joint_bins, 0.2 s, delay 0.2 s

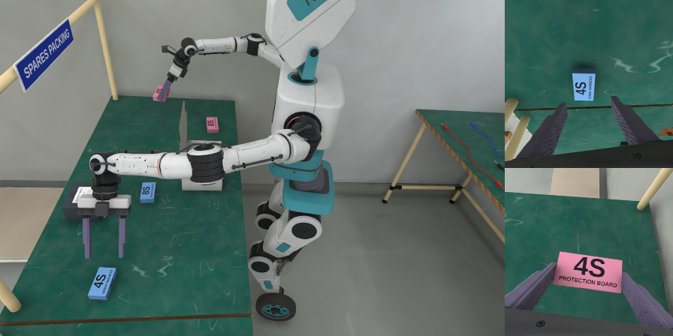R joints 93 46 -93 76 -101 62 -153, 678 -308 170, 50 5 -87, 11 -99 0, 109. L joints 99 43 -122 59 80 -84 -56, 554 538 109, -7 51 -86, -96 -28 -8, 76. Torso joints 362. Base. Camera 143 1026 927, 4 -76 -65, -99 -13 10

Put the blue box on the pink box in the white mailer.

128 128 128 128 128 128 128 213 126 125 128 123 128 129 121 151 128 128 128 128
